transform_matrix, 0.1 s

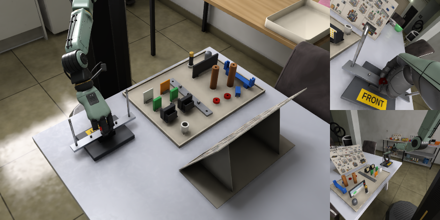R 603 73 830, 0 0 -100, 86 52 0, 18, tips 19 36 148, 32 72 149, 8 74 150, -14 52 67. Base. Camera 1455 265 1778, -70 3 -71, 4 100 1
matrix: -0.515 0.857 0.001 0.603 0.857 0.515 -0.004 0.073 -0.004 -0.001 -1.000 0.830; gripper: 0.018; thumb: 0.019 0.036 0.148; index: 0.032 0.072 0.149; middle: 0.008 0.074 0.150; ring: -0.014 0.052 0.067
base: 0.000 0.000 0.000

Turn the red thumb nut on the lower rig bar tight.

matrix: -0.483 0.876 0.002 0.603 0.876 0.483 -0.005 0.073 -0.005 -0.001 -1.000 0.832; gripper: 0.004; thumb: 0.021 0.059 0.140; index: 0.029 0.062 0.146; middle: 0.007 0.063 0.145
